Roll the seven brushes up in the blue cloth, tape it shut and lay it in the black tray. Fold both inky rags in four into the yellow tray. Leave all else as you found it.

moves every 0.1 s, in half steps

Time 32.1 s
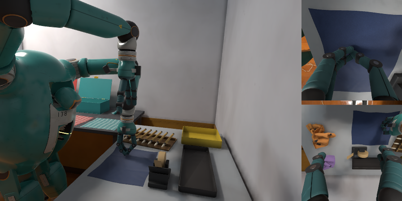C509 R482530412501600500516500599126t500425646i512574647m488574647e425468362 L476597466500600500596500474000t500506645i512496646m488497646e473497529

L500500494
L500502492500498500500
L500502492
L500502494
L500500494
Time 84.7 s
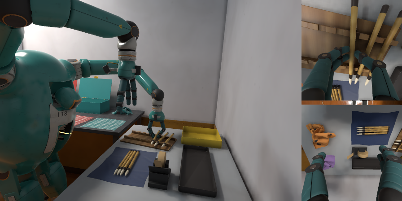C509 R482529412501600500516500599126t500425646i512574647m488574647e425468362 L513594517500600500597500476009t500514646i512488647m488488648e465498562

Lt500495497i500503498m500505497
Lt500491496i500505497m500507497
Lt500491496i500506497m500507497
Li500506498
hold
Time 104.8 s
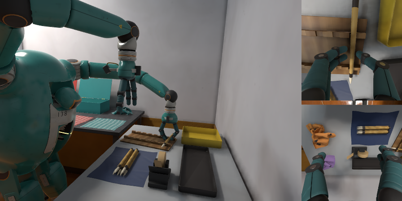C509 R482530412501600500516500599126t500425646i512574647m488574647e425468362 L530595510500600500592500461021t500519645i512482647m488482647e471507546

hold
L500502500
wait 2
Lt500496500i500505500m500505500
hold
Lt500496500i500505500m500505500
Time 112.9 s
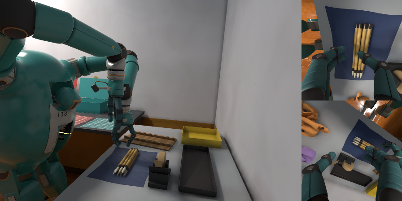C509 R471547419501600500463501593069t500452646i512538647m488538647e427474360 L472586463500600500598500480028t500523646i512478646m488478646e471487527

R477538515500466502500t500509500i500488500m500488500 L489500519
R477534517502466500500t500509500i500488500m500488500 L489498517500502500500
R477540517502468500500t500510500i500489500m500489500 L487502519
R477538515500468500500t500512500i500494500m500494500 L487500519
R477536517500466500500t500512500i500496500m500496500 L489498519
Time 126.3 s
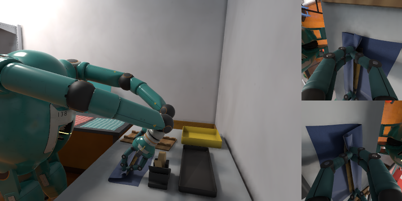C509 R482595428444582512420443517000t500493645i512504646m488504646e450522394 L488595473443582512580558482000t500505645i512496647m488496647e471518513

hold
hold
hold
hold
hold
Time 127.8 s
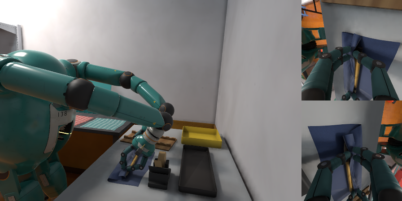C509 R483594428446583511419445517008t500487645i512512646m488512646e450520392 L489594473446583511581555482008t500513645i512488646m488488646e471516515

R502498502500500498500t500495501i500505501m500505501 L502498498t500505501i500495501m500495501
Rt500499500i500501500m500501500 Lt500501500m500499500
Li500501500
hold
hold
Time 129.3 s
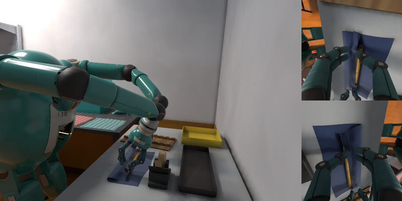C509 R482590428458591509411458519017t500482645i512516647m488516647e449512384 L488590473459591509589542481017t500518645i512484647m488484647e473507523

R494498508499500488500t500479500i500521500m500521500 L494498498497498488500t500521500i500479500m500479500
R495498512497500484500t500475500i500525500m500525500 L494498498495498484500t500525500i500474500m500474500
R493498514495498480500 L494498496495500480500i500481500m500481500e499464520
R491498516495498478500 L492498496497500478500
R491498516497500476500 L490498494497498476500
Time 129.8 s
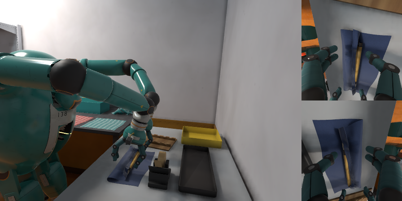C509 R481590432474597505405474519070t500456645i512542647m488542647e447507379 L487590472474597506595526481070t500544646i512457647m488457647e473499528

R493498514497500478500m500502500 L490498494495498476500
R493498514495498478500i500501500e496472494 L492498496495498478500
R493498516495498478500e498472498 L492498496495498478500
R493498514497498478500e498478498 L490498496495498480500
R493504512497500482500 L490500494495500482500
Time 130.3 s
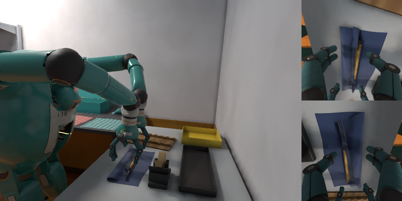C509 R479589436495600502402495518071t500455645i512543647m488544647e446500377 L485590471494600501598506482071t500545646i512456647m488456647e472491532

R494504510497500486500 L494504494497500486500
R494510506498500492500 L496510498500500492500
R498512502 L498514500500500496500
R500512502500500498500 L500514500
R500510500 L500510500
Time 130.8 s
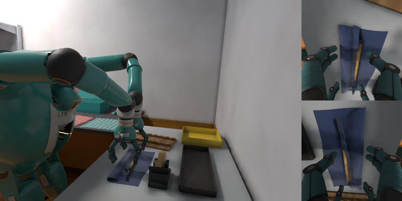C509 R479592437500600500402500519071t500455645i512543647m488544647e446500378 L484593471500600500598500482071t500545646i512456647m488456647e472490531

R498508500 L500506500
hold
hold
L500500500
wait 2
R500504500 L500504500
R500510500 L498510500
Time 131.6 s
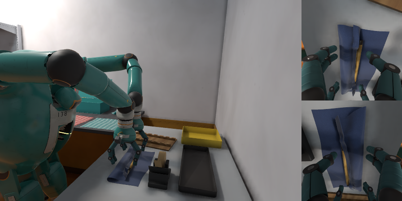C509 R479593437501600500402501519071t500455645i512543647m488544647e446501378 L484594471500600500598500482071t500545646i512456647m488456647e472491531

R498518500 L496518500
R498522500 L496522500
R498518500500502500500 L496518500
R498512500 L498514502500502500500
hold
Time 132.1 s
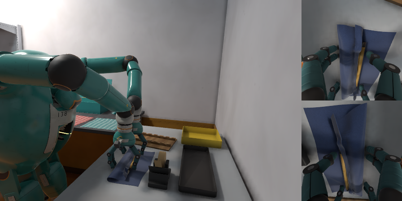C509 R478598437501600500402500519071t500455645i512543647m488544647e447504378 L483599471500600500598500481071t500545646i512456647m488456647e472494530

R500504500
hold
hold
Rt500504500i500496500m500496500 Lt500496500i500504500m500504500
Rt500505500i500495500m500495500 Lt500495500i500505500m500505500
Rt500501500i500499500m500499500 Lt500495500
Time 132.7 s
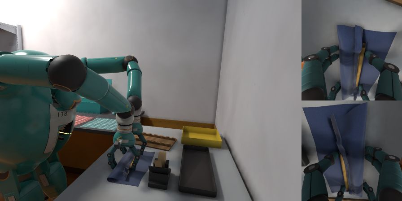C509 R478598437501600500402500519065t500458645i512540647m488540647e447504378 L483599471500600500598500481064t500541646i512460647m488460647e472494530

Rt500504500i500497500m500497500 Li500502500m500502500
Rt500502500i500498500m500498500 Lt500496500i500503500m500503500
Rt500504500i500497500m500497500 Lt500498500i500502500m500502500
Rt500501500i500499500m500499500 Lt500500499i500501500m500501500
Lt500501500
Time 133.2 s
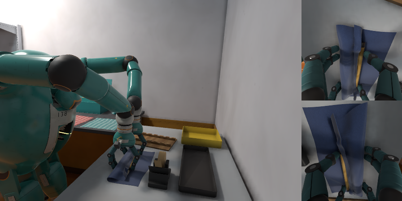C509 R478598437501600500402500519060t500461645i512538647m488538647e447504378 L483599471500600500598500481059t500538645i512462647m488462647e472494530

hold
hold
R500498502500500504500t500505500i500495500m500495500 L500500500500500502500t500495500i500505500m500505500
R502498502502500506500 L502498500500500506500
R506498500502500510500t500505500i500495500m500495500 L504498500502500510500t500495500i500505500m500505500
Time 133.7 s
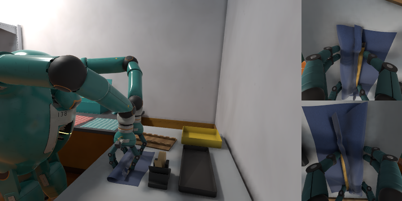C509 R478597437497600501402497519056t500463646i512536647m488536647e447504378 L483598471497600500598503481056t500537646i512464647m488464647e472495530

R508496498503500512500t500499500i500495500m500495500 L506496500503500512500t500501500i500505500m500505500
R506498500503500514500t500502500i500498500m500498500 L506498500503500514500t500497500i500502500m500502500
R506498500503500514500t500504499i500497499m500497499 L506498502503500514500t500495499i500503499m500503499
R504498498503500514500 L504498502503500514500
R504496500503500514500t500505499 L504498502503500514500i500503499
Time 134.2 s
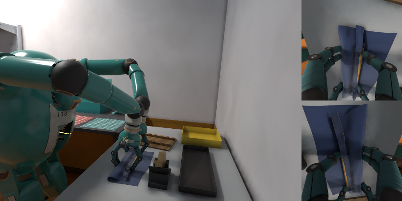C509 R480597437485599504403484519050t500465645i512533646m488532646e447507380 L484597471485599503597515481051t500535645i512467646m488467646e473498530

R504496500503500514500i500498500m500498500e505504514 L504498500503500514500t500496500m500502500
R504498500503500514500t500503500i500498500 L504498498503500514500
R504498500502500510500i500498500m500498500 L502498500503500512500t500497500i500502500m500502500
R502500500500500508500t500502500i500498500m500498500 L502498500502500508500t500497500i500503500m500503500
R500498500500500504500t500502500i500498500m500498500
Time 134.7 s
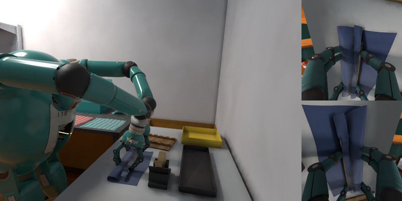C509 R480596437475597505405474519045t500469645i512531646m488531646e448509383 L485597471475597505595526482044t500531645i512470646m488470646e473502528

Rt500502500i500498500m500498500 L500500500t500501500i500500501m500501500
Rt500502500i500498500m500498500 Lt500501500m500499500
Rt500502500m500498500 Lm500499500
hold
hold
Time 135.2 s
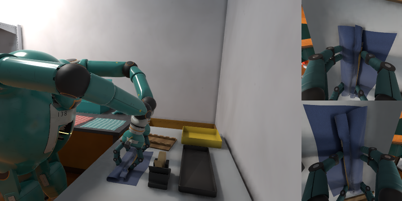C509 R480596437475597505405474519040t500471645i512529646m488528646e448509383 L485597471475597505595525482045t500531645i512469647m488470646e473502528

hold
hold
hold
hold
hold
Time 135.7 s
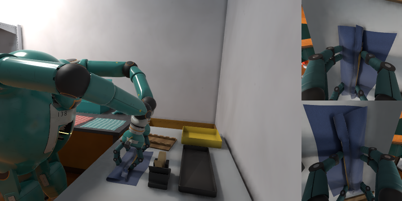C509 R480596437475597505405474519040t500471645i512528646m488528646e448509383 L485597471475597505595525482045t500531645i512469647m488470646e473502528

Rt500499500
hold
Lt500505500i500495499m500495500
R498500500500500496500t500496501i500504501m500504501 L498500500500500498500t500512500i500489499m500488500
R496500500498500492500t500491501i500510501m500510501 L496500500498500494500m500489500
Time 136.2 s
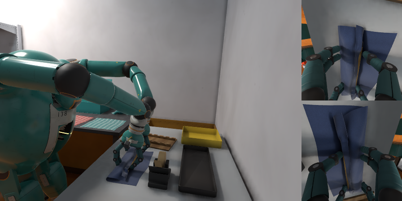C509 R480596437477597505405476519044t500468645i512530647m488530647e448509383 L485597471476597505595524482058t500538645i512463646m488463647e473502528

R494500500498500490500t500488500i500513500m500513500 L494500500497500488500i500493500
R490500500497500486500t500490500 L492500500497500486500
R490500500497500484500 L492500498497500484500
R492502500497500486500 L492502498497500484500
R494504500497500488500 L494504500497500486500
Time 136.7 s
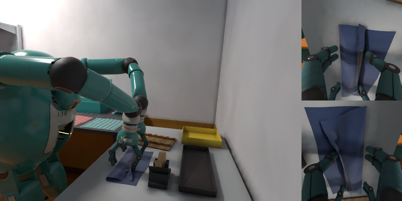C509 R478596437489599503403489519067t500457645i512542647m488541647e447505380 L483597471489599502598511481068t500543645i512459646m488458646e472497530

R496506500497500488500 L496506502497500488500
R496508502497500486500 L498506500497500488500e498484496
R496508502497500488500 L498506498497500488500
R498506500498500490500 L498506498498500490500
R498504500500500494500 L498504500498500494500
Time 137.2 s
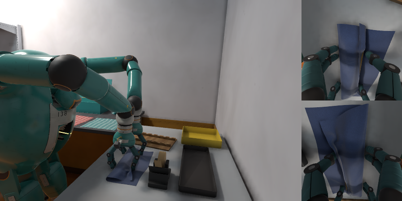C509 R478598437500600500402500519067t500457645i512542646m488541647e447504379 L483599471499600500598501481068t500543645i512459646m488458646e472494529

hold
R500500500
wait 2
Rt500505500i500495500m500495500 Lt500495500i500505500m500505500
hold
Rt500505500i500495500m500495500 Lt500495500i500505500m500505500
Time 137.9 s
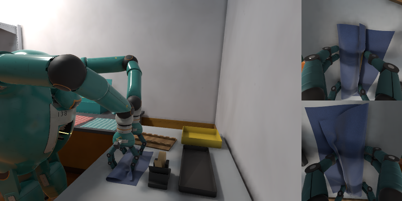C509 R478598437500600501402500519060t500461646i512538647m488538647e447504378 L483599471500600500598500481060t500539645i512462646m488462646e472494529

Rt500505500i500495500m500495500 Lt500495500i500505500m500505500
Rt500505500i500495500m500495500 Lt500495500i500505500m500505500
Rt500499500i500495500m500495500 Lt500500501i500501500m500501500
Rt500504500i500497500m500497500 Lt500496500i500503500m500503500
Rt500507499i500496499m500496499 Lt500493499i500505499m500504499
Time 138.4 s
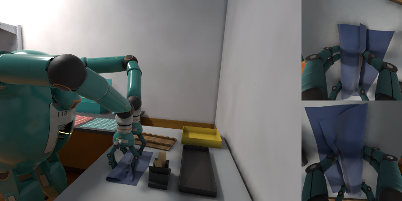C509 R478598437500600501402500519057t500461646i512535647m488535647e447504378 L483599471500600500598500481056t500538646i512464647m488464647e472494529

hold
Rm500496499 Lm500505500
hold
Ri500496500
hold
L500502500
Lm500505499
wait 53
R502500500500500504500 L500500500502500504500
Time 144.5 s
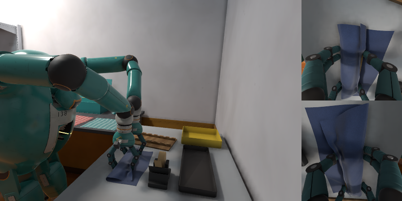C509 R478598437500600501402500519056t500463646i512536646m488536646e447504378 L483599471500600500598500481055t500537645i512465646m488465646e472494529

R502498500500500506500 L502500502502500508500
R502498500502500508500 L502498502500500508500
R502498500502500510500t500506499m500496500 L502498502500500508500t500494499
R502498500502500510500t500506499i500496499m500496500e504500506 L500498500502500510500i500504500
R502498500502500510500m500496500 L502498500502500510500t500494499i500504500m500504500
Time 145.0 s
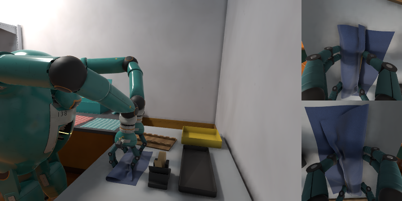C509 R478597437492600502402492519053t500465645i512535646m488534646e447505379 L483598471492600501598508481051t500535645i512467646m488466646e472496530

R502498500500500510500t500506500i500496500m500496500 L502498500502500510500i500504500m500504500
R504498500500500508500i500496500m500496500 L504498500502500508500i500504500
R504498500502500508500t500505500i500496500m500496500 L502500500502500510500t500495500i500504500m500504500
R504498500502500510500t500505499i500495499m500495499 L504500500502500510500t500495500i500504500
R504500500502500510500t500505499m500495499 L504500500500500508500t500495500i500504500m500504500
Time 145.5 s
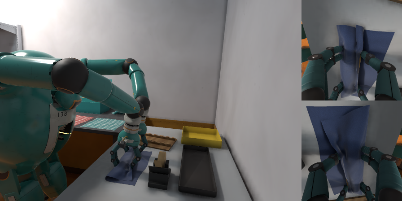C509 R479596437484599504403483519043t500470645i512530646m488530646e448506381 L483597471483599503597517481043t500530645i512470646m488470646e473498529

Rt500505499i500496500m500495499 L502500500500500506500t500495499i500504499m500504499
R502500500500500504500i500497500 L502500500502500504500i500504499m500504499
Rt500504500i500497500m500497500 Lt500496499i500504499m500504499
Ri500497500m500497500 L502502500500500502500t500497500i500503500m500503500
Ri500497500m500497500 Lt500497500i500503500m500503500
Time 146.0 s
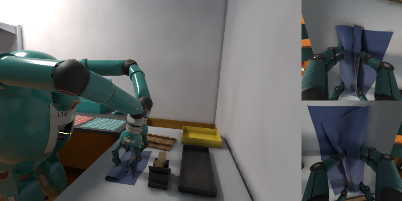C509 R479596437480598504404480519036t500474645i512527646m488527646e448507381 L484597471480598504596521482036t500527644i512473646m488473646e473500528

Rt500504500i500496500m500496500 Lt500497500i500503500
Lt500497500m500503500
Rt500503500m500497500 Lt500496500i500504500m500504500
Ri500497500 L500502500t500497500
Rt500502500i500498500m500498500 Li500503500m500503500
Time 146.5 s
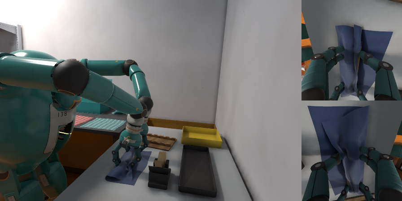C509 R479596437480598504404480519035t500474645i512526647m488526646e448507381 L484597471480598504596521482035t500526645i512474646m488474646e473500528

Rt500496500i500504500m500504500 Lt500504500i500496500m500497500
Rt500487500i500513500m500512500 Lt500513500i500487500m500487500
Rt500482500i500517500m500517500 Lt500518500i500483500m500483500
Rt500485500 Lt500515500i500486500
hold
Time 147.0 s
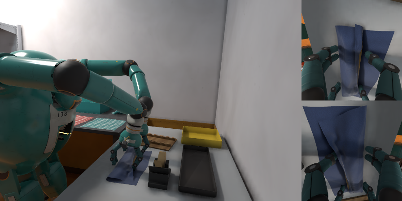C509 R479596437480598504404480519067t500457646i512542647m488542647e448507381 L484597471480598504596521482068t500543645i512458647m488458647e473500528

Rt500494500
hold
hold
R500502498500500498500t500497500 L500500500500500498500
R502502498500500496500 L502500500498500494500
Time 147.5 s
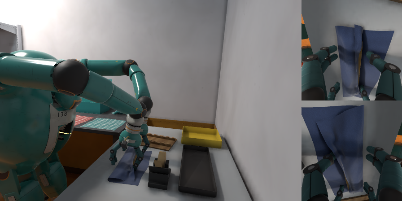C509 R479596437482598504404481519072t500454646i512544647m488544647e448507381 L484597471481598504596520481071t500545645i512457647m488457647e473500528

R506500498498500494500 L504500498498500492500
R506500498498500492500 L506498498498500492500
R504500500498500492500t500501500 L506498498500500492500
R504500500500500492500t500502500 L504500498500500492500
R504498500500500492500 L502500498498500492500
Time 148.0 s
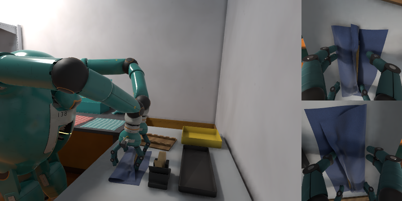C509 R481596437489599503403488519073t500454646i512544647m488544647e448506380 L485597470488599503597512481071t500545645i512457647m488457647e473498529

R504500498 L502500500
R502500500t500501500 L502500500500500498500
hold
hold
hold
R500498498500500498500 L500498502500500498500
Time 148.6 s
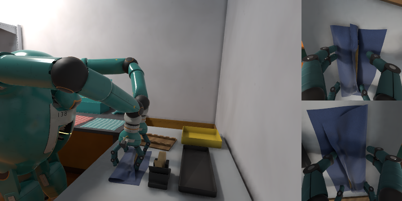C509 R481596436490599503402490519072t500455646i512544647m488544647e447505380 L486597470490599502598510481071t500545645i512457647m488457647e473497529

R500494494498500496500 L502494502
R499490488498500494500 L502490502500500496500
R499486484500500494500 L502486502498500492500
R499484482500502492500 L502484504498500492500
R499482482498502492500 L504482504498500492500
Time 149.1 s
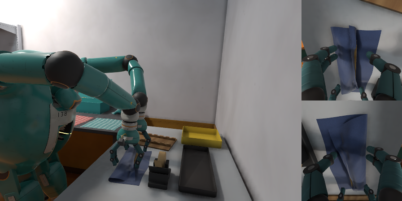C509 R481593433496600502402496520072t500455646i512544647m488544647e446502376 L487593471496600501598505481071t500545645i512457647m488457647e472493531

R501484482498500492500 L508484502500502492500
R507486484498500494500e494480490 L510486502500502494500
R513490487 L516490499500500496500
R518494491500500498500 L522492499
R520496495 L524496497
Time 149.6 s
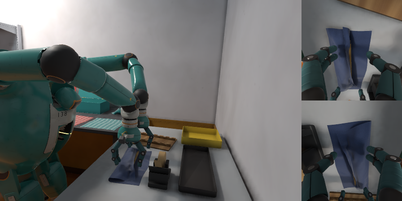C509 R484590429500600501402500520072t500455646i512544647m488544647e444498374 L491590471500600500598500481071t500545645i512457647m488457647e472491531

R520496495 L520498497
R516498497 L516498497
R512498499 L512498497
hold
hold
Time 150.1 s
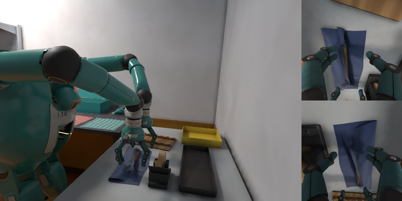C509 R487589429500600501402500520072t500455646i512544647m488544647e445499375 L494590471500600500598500480071t500545645i512457647m488457647e472492531

hold
Rt500508500i500492500m500492500 Lt500491500i500508500m500508500
Rt500512500i500488500m500488500 Lt500488500i500512500m500512500
Rt500512500i500488500m500488500 Lt500488500i500512500m500512500
Rt500512500i500488500m500488500 Lt500488500i500512500m500512500
Rt500512500i500488500m500488500 Lt500488500i500512500m500512500
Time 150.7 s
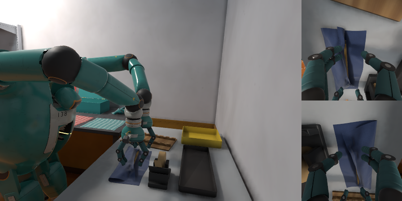C509 R487589429500600501402500520043t500469646i512530647m488529647e445499375 L494590471500600500598500481042t500530645i512471647m488471647e472492531

Rt500512500i500488500m500488500 Lt500498500i500502500m500502500
Rt500506500i500495500m500495500 Lt500491498i500507498m500507498
Rt500507498i500495499m500495499 Lt500498500i500501500m500501500
Rt500504500i500496500m500497500 Lt500491498i500507499m500507499
Rt500506498i500495499m500496499 Lt500499501i500501501m500501501
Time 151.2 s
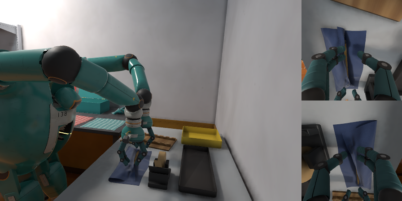C509 R487589429500600501402500520021t500481645i512519646m488520646e445499375 L494590471500600500598500481026t500521644i512478646m488478646e472492531

Rt500512496i500490497m500490497 Lt500496499i500503499m500503499
Rt500501500i500499500m500499500 Lt500489497i500509498m500509498
Rt500506498i500495498m500495498 Lt500502501i500501501m500500501
Rt500495503i500503502m500502502
Rt500496502 Li500496501m500496501
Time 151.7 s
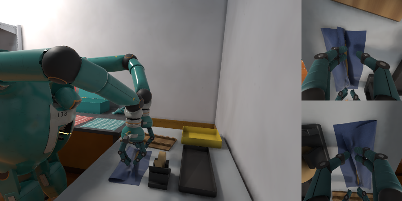C509 R487589429500600501402500520012t500486644i512515646m488515646e445499375 L494590471500600500598500481023t500520645i512481647m488480647e472492531

hold
Lt500501500
hold
L500500502
R502500500500498502500 L498500504
R502500502500498504500 L496500508
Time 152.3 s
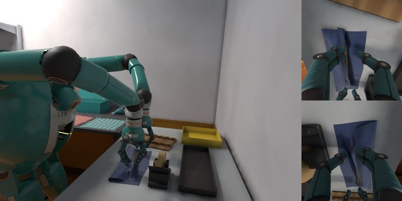C509 R488589429500600501402499519017t500483645i512517647m488517647e445499375 L494590471500600500598500481026t500522645i512479646m488479646e472492531

R502500504500496506500 L495500512
R504500504500494508500 L495500516500498498500
R504500504502494508500 L493500516e497488512
R504500504502494508500 L493498516500498500500e497488512
R504500504500494506500 L493498516e497492512
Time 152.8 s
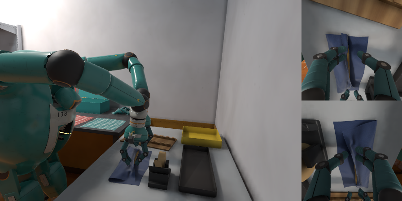C509 R488589430493600502401492514017t500483645i512517647m488517647e446501377 L492590476501600500598499482026t500522645i512479646m488479646e471490534

R504502504500494506500 L493502514e499496514
R504500504500494508500 L493502516500498500500e499496514
R504502504500494508500 L493502516e497496514
R506496504500494506500 L495496516500498500500e495492514
R504500504502494508500 L493500516e497496512
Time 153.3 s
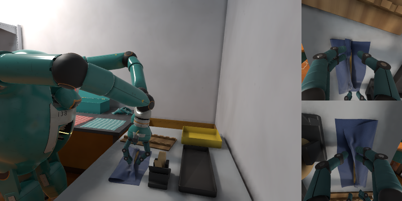C509 R489589431486599501401486508017t500483645i512517647m488517647e448503381 L490590480501600500599500483026t500522645i512479646m488479646e470488538

R504506504500494510500 L493506514e499500512
R506504502501496512500 L497506512e500500510
R506506502501498516500 L496508508e500500506
R504512502501500518500 L496512506
R506508502501500516500 L498510504
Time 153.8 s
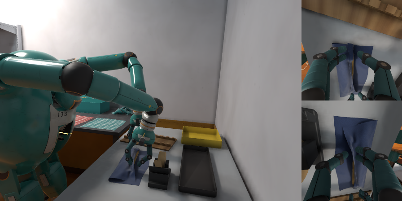C509 R490590432474597502404474506017t500483645i512517647m488517647e450508387 L489592482500600500599500483026t500522645i512479646m488479646e470488540

R504510500501500514500 L496514504500498500500
R500514500500500510500 L498516504
R500514502500500506500 L500516502
R500514502 L500518500
R498512500 L500516500
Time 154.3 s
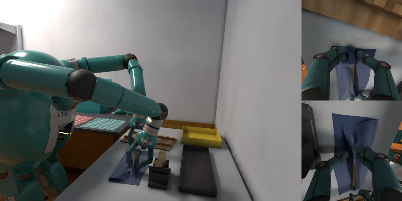C509 R490594432466594502406466506017t500483645i512517647m488517647e451513392 L489596483500600500599500484026t500522645i512479646m488479646e471491540

R494510498 L500512500
R492506500 L500506500
R490504502
R490500502
R492500500
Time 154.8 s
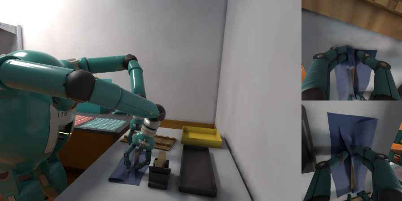C509 R488595432466594502406466506017t500483645i512517647m488517647e451514391 L489597483500600500599500484026t500522645i512479646m488479646e471492539

R496500500
hold
hold
hold
hold
